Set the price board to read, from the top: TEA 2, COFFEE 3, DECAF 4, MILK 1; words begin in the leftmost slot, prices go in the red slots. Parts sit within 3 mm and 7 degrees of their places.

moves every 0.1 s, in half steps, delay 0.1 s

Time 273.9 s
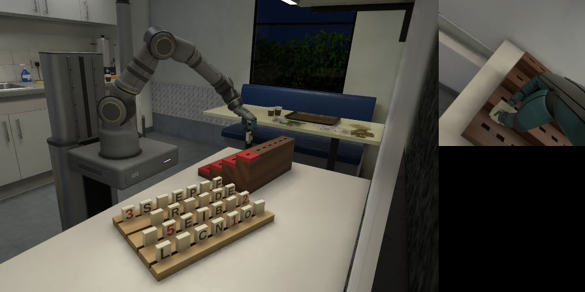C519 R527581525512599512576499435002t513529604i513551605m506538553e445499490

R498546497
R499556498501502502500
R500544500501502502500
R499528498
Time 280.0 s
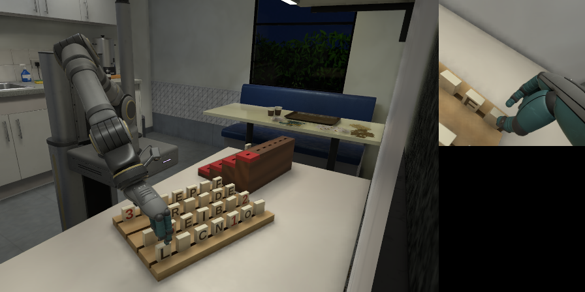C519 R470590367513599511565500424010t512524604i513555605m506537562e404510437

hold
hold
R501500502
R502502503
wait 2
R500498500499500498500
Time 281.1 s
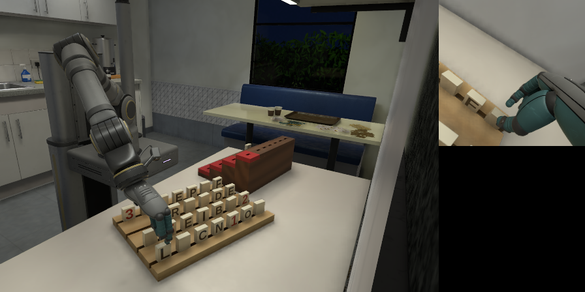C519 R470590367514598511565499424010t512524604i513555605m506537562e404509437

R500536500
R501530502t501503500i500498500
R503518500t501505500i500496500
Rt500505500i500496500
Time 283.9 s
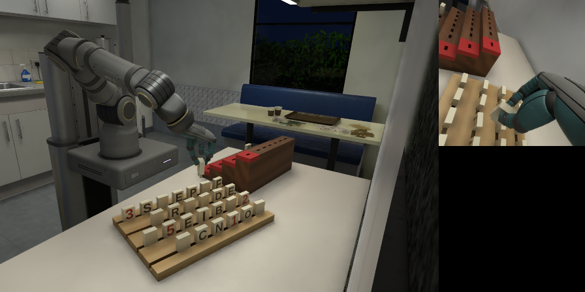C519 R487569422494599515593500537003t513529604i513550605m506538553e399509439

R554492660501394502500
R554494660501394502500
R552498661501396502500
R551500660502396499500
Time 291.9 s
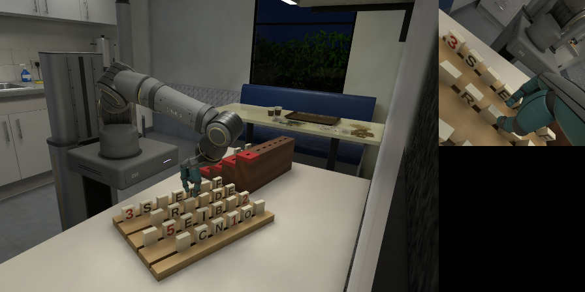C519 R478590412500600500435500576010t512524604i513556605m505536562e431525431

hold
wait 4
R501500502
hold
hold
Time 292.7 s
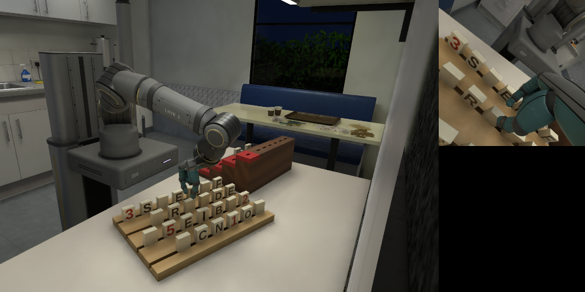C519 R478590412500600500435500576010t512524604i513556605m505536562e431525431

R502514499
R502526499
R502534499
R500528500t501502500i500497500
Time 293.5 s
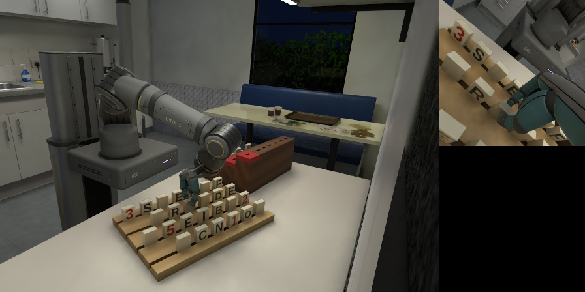C519 R478596412500600500435500576004t512527604i513552605m505536562e432528430

Rt501507498i501492497m500500498
Rt501507498m500500497
Rt501508498i501493498
Rm500500497
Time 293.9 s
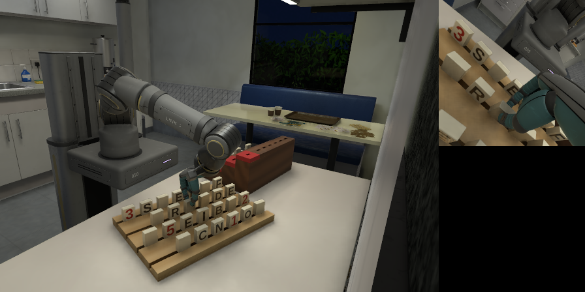C519 R478596412500600500435500576002t513528604i513549605m505537560e432528430

R500494500
R500486500m500500497
R500468500
R499450498
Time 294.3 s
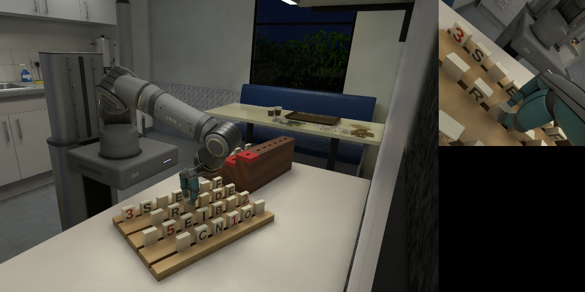C519 R478594412500600500435500576002t513529604i513550605m505537557e432527430

R499426498t500506498m500500498
R501408502i501494498m500500498
R512404514
R525410529m500501498
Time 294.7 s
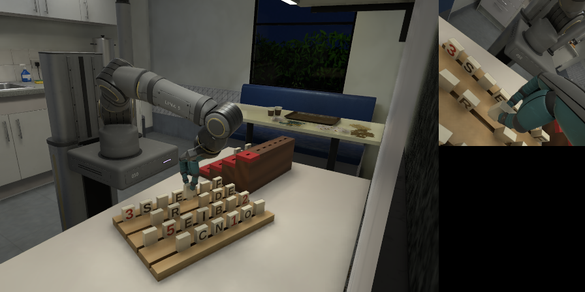C519 R479580412500600499435500576002t512528604i513550605m505537555e431522433

R545420554500498500500t501507498i501493498
R560428575500496500500e546464548
R572438599501494502500e556462563
R577446614501492502500e562462574
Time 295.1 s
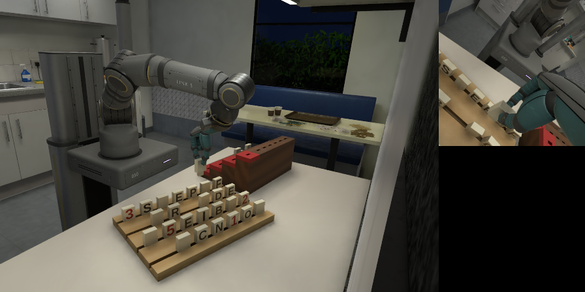C519 R488567423500600499434500575003t512528604i513550605m505538553e438516440

R577456627503492500500e554474567
R573466632502492499500
R564480636502494499500
R556492639500494500500
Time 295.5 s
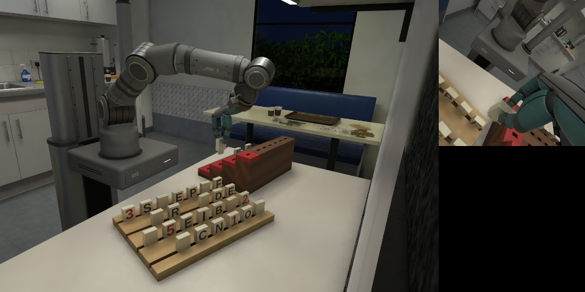C519 R500561445500600500430500572003t512528604i513550605m505538553e446513451

R547508643500494500500
R540522645500492500500
R533536648502492499500
R524544646502492499500t501506498i501494498
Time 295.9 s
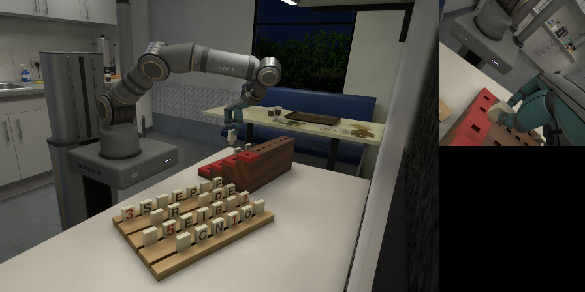C519 R508564470499600499427500568003t512528604i513550605m505538553e452512458

R516552645502494499500
R507554639502494499500
R502556621t501507498
R497554600503496500500
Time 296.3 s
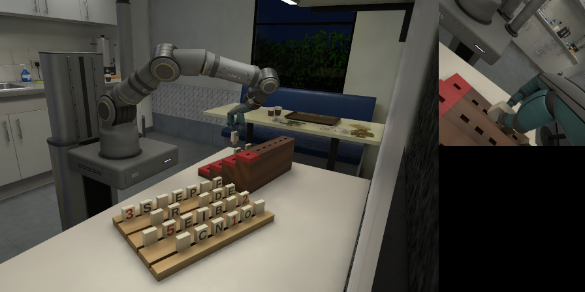C519 R510573494500600500425500566003t513528604i513549605m505538553e456513465

R495550569
R496542547
R496528522500498500500m500500499
hold
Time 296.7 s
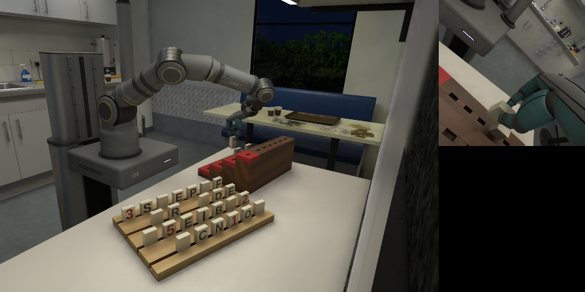C519 R509581504499600500424499565003t513528604i513550605m505538553e459516467

hold
hold
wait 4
R499498496
hold
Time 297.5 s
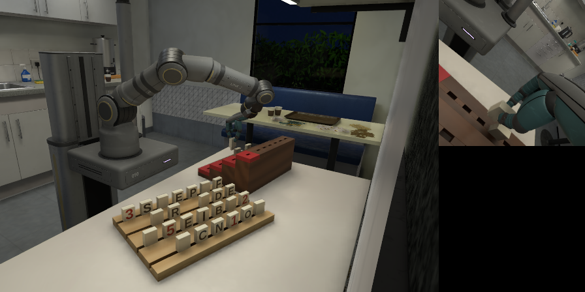C519 R509581504499600500423499564003t513528604i513550605m505538552e459516467

hold
hold
hold
R498522501499504498500
R498544501496506498500
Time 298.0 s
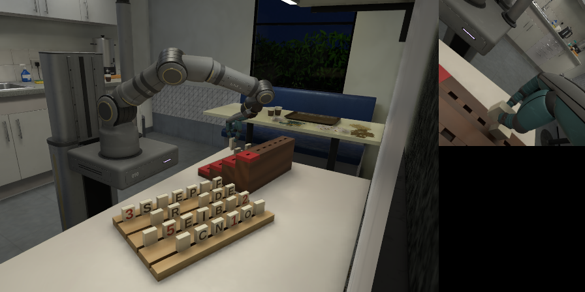C519 R509582504499600500424499564003t513528604i513550605m505538552e459516467

R497552500
R499540498499504498500
R499526498
R499516498
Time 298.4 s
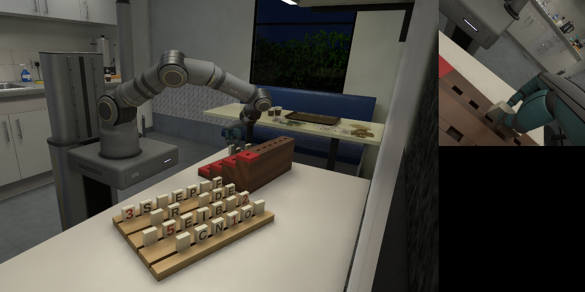C519 R509590504500600499425501567003t513528604i513550605m505538552e460518467

R499512498500500500500
R500512500
hold
hold
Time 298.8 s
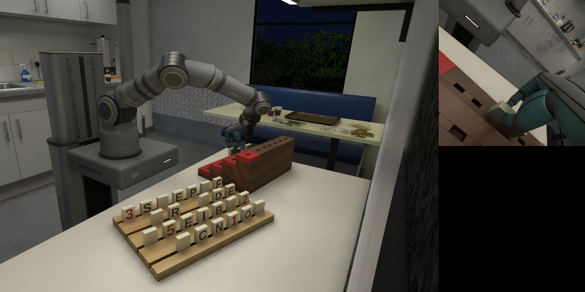C519 R509592504500600499425501567003t513528604i513550605m505538552e461519466

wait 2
R499504498
R499510498
R499510498
R497506500t501506499i501495499
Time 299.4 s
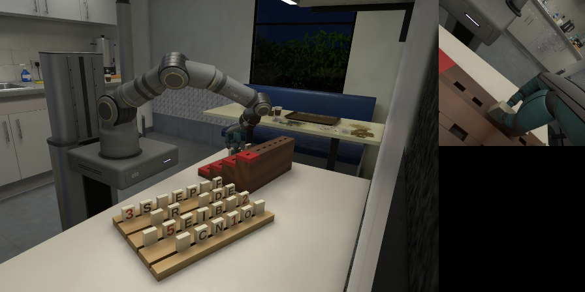C519 R509593504500600499425501567003t513528604i513550605m505538552e461519466

R497502500t500502500i500498500
Rt500499500i500501500
Rt500498500
Rt500498499i500502499
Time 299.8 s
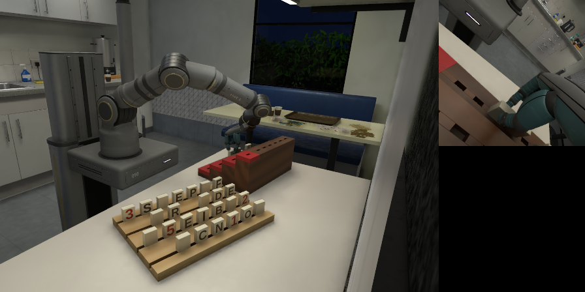C519 R509594504500600499425501567004t512527604i513551606m505538552e461519466

Rt500497500i500502500
Ri500503500
Rm500499502
R499496498i499502500m500500504
R499478498t500499500m500500506
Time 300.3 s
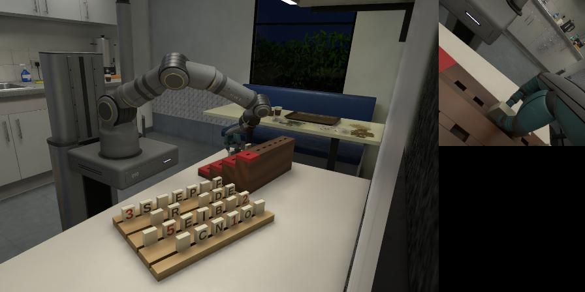C519 R509594504500600499425501567009t512524604i513554605m505537553e461519466

R499456496m500499506
R503436481502500499500i500501500m500500504
R507426458503502498500
R511424424505504497500m500500502
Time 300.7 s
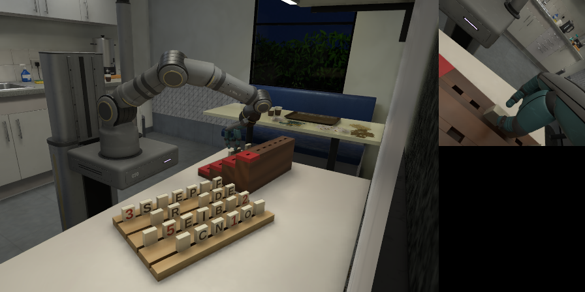C519 R509587503500600499426501567010t512524604i513555605m506537560e459516466

R514426395507506495500m500500502
R511432365508506494500
R505438347509506491500m500500502
R493452336509508491500
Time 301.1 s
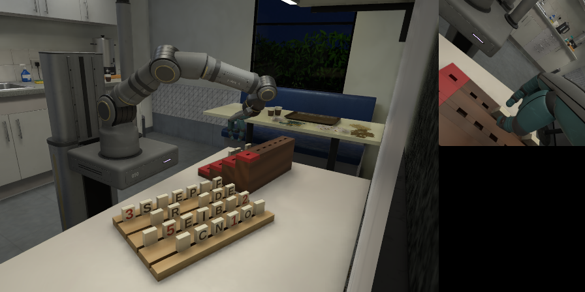C519 R511574485503600503428500569010t512524604i513556605m506537561e454514459

R483468333509508491500
R471490337509508491500
R463510338509508491500
R453540345509508491500
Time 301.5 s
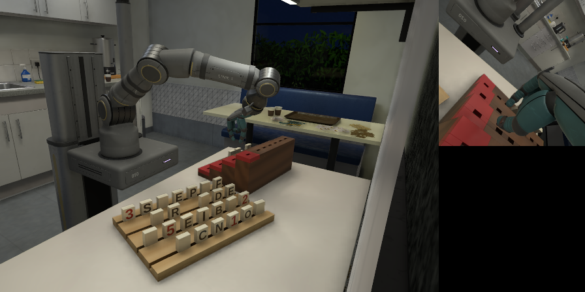C519 R509569458509599508431500572010t512524604i513556605m506536563e448515450

R445566355507508493500
R446586377505506494500
R450590401504504495500
R462576432504502495500
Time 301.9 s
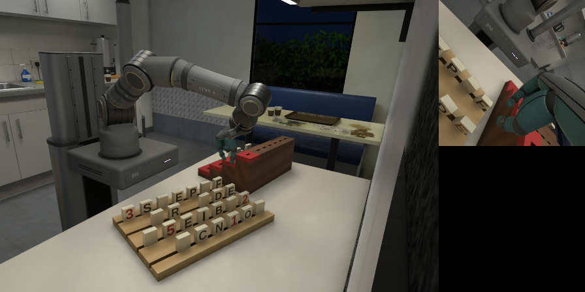C519 R500580434514598512434500575010t512524604i513556605m506536563e443520440

R472558453502502496500
R486532476
hold
hold
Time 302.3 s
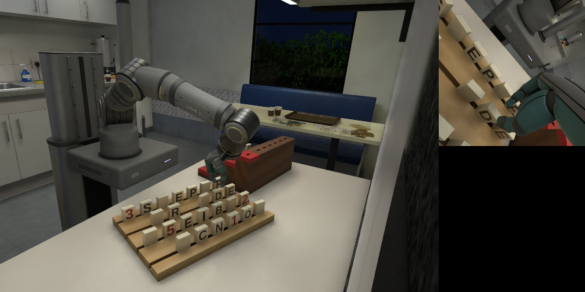C519 R496590427516598514435500576010t512524604i513556605m506536563e441523437

hold
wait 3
R500500503
hold
hold
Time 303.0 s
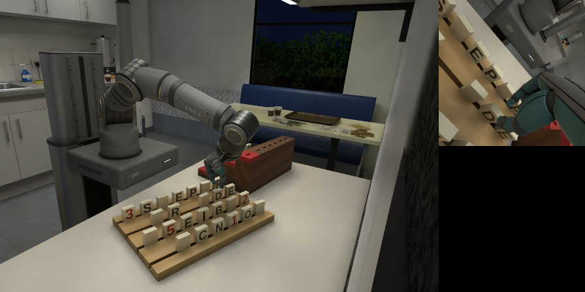C519 R496590427516598513435500576010t512524604i513556605m506536563e441523437

hold
R500514497500508500500
R500526497500514500500
R499534498500514500500
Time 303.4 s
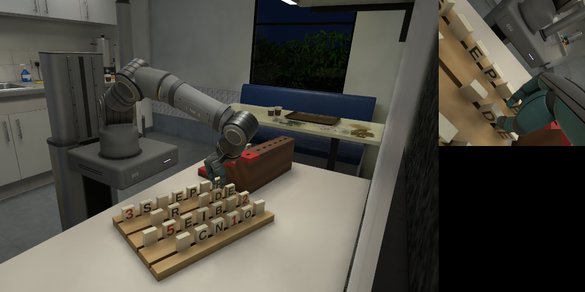C519 R496592427516598513438500578010t512524604i513556605m506536563e441524437

R500528500t500502500i500497500
Rt500504500i500495500
R500508500
Rt500501500i500498500
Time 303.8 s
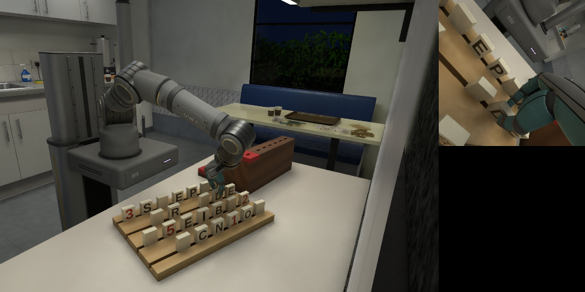C519 R496596427517598512441500580005t512527604i513552605m506536563e441525436

Rt501505499i501495499m500500498
Rt501508498i501492498m500500497
hold
Ri501493498m500500497
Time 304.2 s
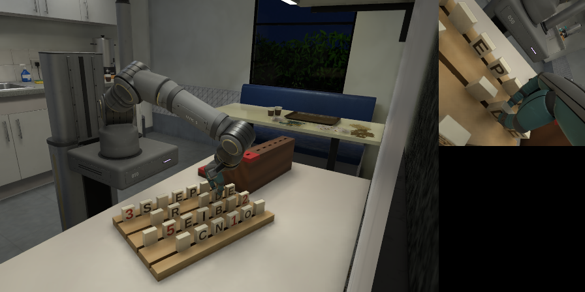C519 R496596427517598512441500580002t513529604i513550605m506537560e440525436

R500498500i501493498m500500497
R500494500t500507498
R500486500t501507498m500500497
R499472498
R499454498
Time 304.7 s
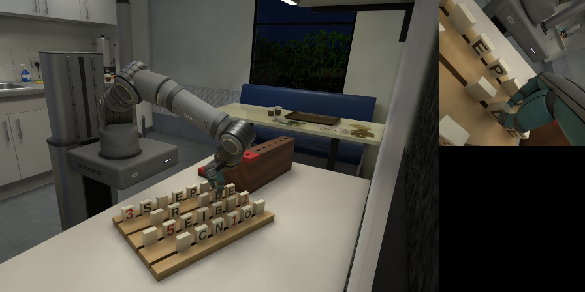C519 R496595427517598512441500580002t513528604i513550605m506537557e440524436

R499430498m500500498
R501408502500502500500
R512392514500510500500i501494498m500501498
R526384530500522500500
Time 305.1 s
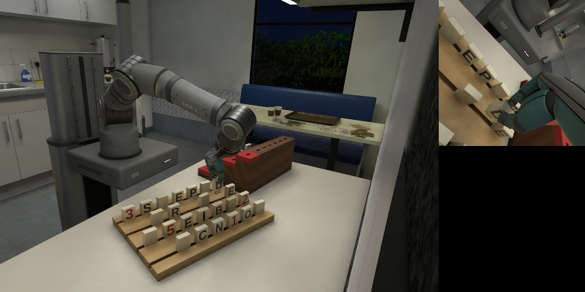C519 R496583427517598512441501581002t513529604i513550605m506537555e439519439

R546382556500538500500
R565388579501554502500
R584404600503570500500
R596424613503582500500i501493498
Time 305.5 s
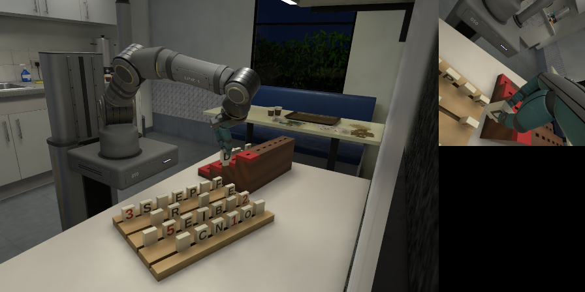C519 R504563436519598507461501592003t513529604i513550605m506538554e438511445

R601444620502592499500m500500499
R602460624502598499500
R599474624502602499500
R594486620502602499500
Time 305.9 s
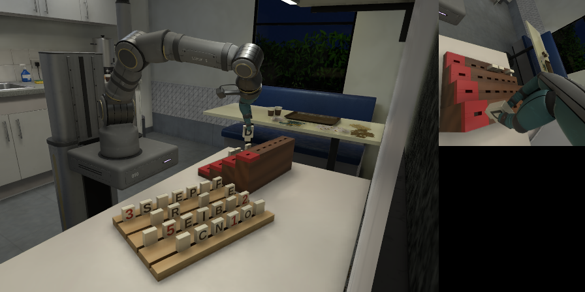C519 R521554456520598497513500599003t513529604i513550605m506538553e437502456

R585496614500604497500
R575504611500604497500t500506498i501494498
R565510606499604498500m500500501
R555516603499604498500
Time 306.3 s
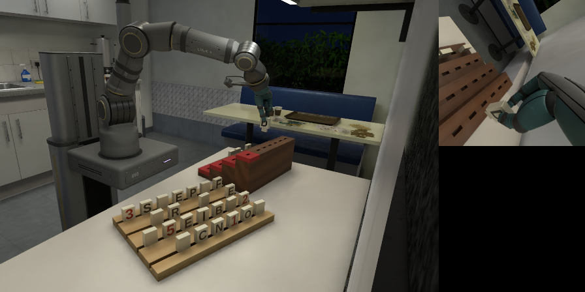C519 R535553475514598486567501574003t513529604i513550605m506538553e436496470

R541520601500604497500
R530524599499604496500t501507498i501493498
R517530598499602496500m500500499
R506536596498602497500
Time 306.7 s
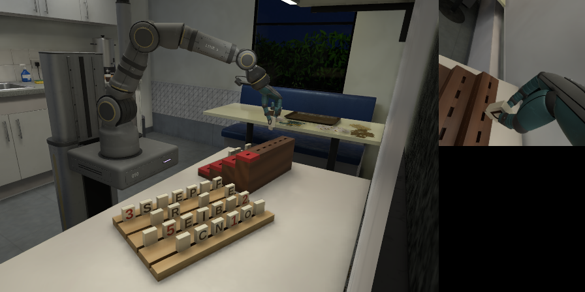C519 R542557492503598481597501523003t512529604i513550605m506538554e439495485

R494542592498602497500
R485546586498598497500
R480550575498586497500
R478552562496570498500
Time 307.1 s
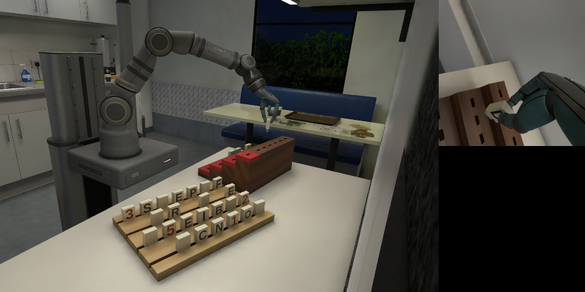C519 R540564508493598482594500466003t512529604i513550605m506538553e446501500

R480550545497550500500
R485544530499534498500
R490528514500518500500
hold
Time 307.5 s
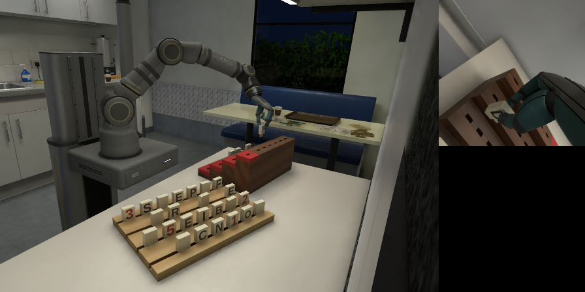C519 R537572517489598483580499440003t512529604i513550605m506538553e450507507

R499502498
Rt501506499i501494498m500500501
hold
hold
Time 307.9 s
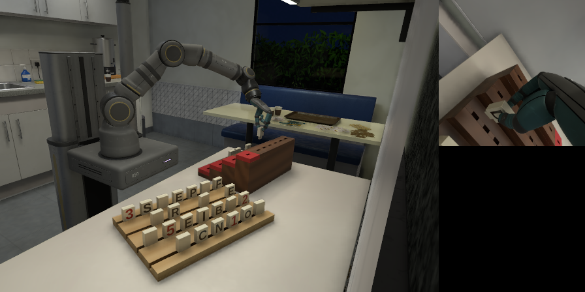C519 R537573517488598483579499438003t513528604i513550605m506538553e450507507

Ri501495498
Rt501505499i501496499
R499500496t501504499m500500501
Rm500499502
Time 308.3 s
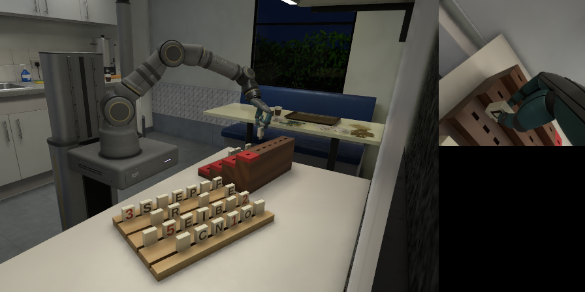C519 R537573517488598483579499438003t513529604i513550605m506538554e450507507

Rt500503499i500496499
Rt500502499i500497499m499499502
Ri500498499m499500502
Rm500500503
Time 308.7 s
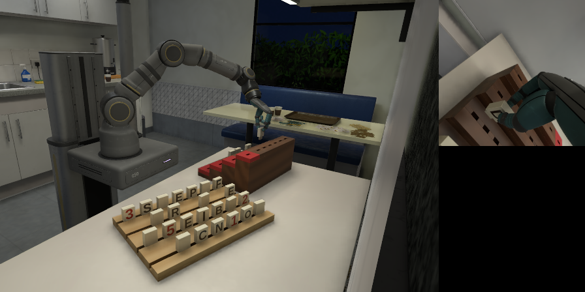C519 R537573517488598483579499438003t513528604i513550605m505537556e450507507

R499510498t500505499i500496499m500500502
R498534497503502500500t501507498i501493498m500500499
R498548497506502501500t501507498i501492498
R499546496t501507498m500500497
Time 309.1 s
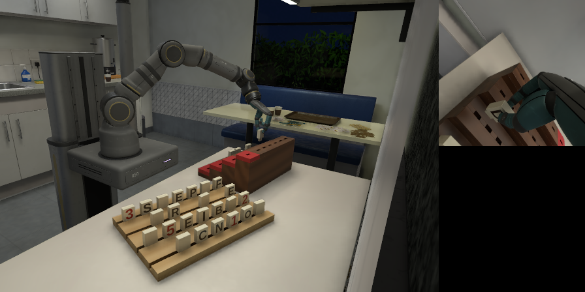C519 R537578517488598485578500438002t513529604i513550605m505537557e451508508

R499532496
R500520497m500500498
R499514498t500506498i501494498m500501498
R499514498t500505499i501495498m500501499
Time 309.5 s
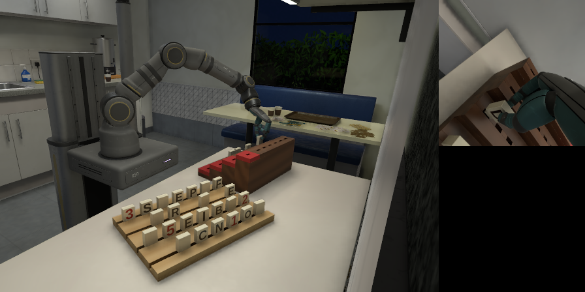C519 R537583516487598486578501438002t513529604i513550605m505537554e452509508

R499510498
Rt501504499m500500501
Rt501506498
Rt501507498i501494498
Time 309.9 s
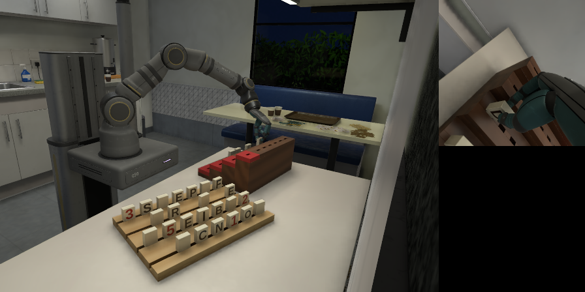C519 R537584516487598486578501438003t513528604i513550605m505537554e452509508

Ri501493498
Rt501507498m500500499
R500502497
R500508497
R499510498m500500499
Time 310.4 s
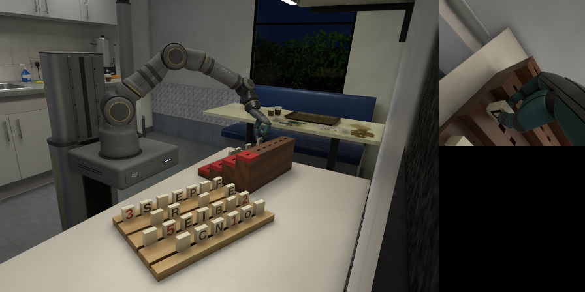C519 R537584516487598486578501438002t513529604i513550605m505537554e453510508

R497508500
R497504500t500504499i500496499
Rt499500500i500499500m500500501
Rt500499500i500501500
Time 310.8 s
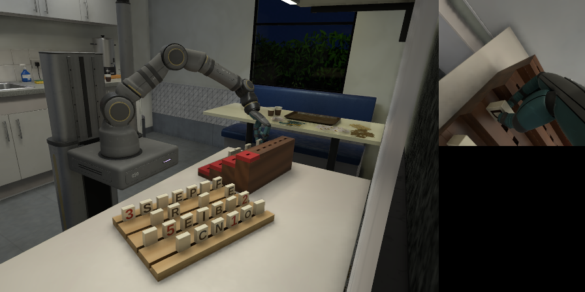C519 R536586516487598486578501438003t513528604i513550605m505537553e453510508

Rt500498500i500502500
Rt500498500i500502500
Rt500497500i500503500
hold
